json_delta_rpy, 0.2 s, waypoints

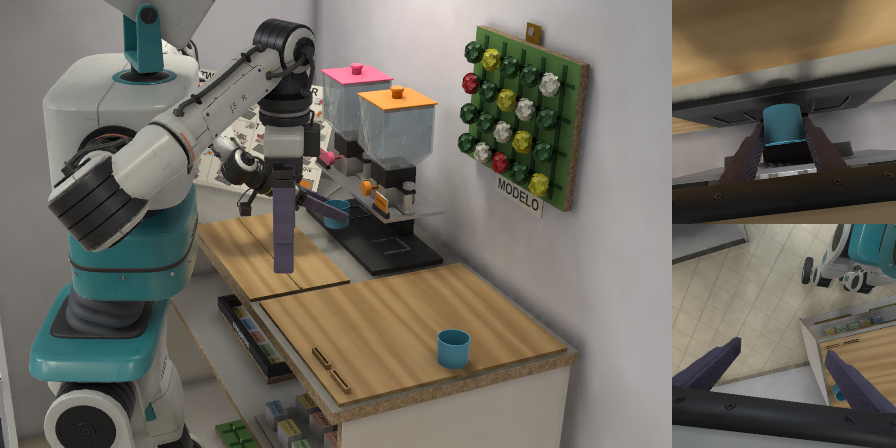R 301 -345 380, 0 0 -100, 0 100 0, 128. L 397 480 72, 82 27 -51, -32 95 -1, 56. Base. Camera 329 -1488 908, 3 91 -40, 100 -3 2

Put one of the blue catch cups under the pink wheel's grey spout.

{"right": {"position": {"x": -0.1, "y": 0.0, "z": -0.1}}, "left": {"position": {"x": -25.5, "y": 45.3, "z": -3.0}, "rotation": {"roll": 0.0, "pitch": 0.0, "yaw": 2.0}, "grip": 0.36}}
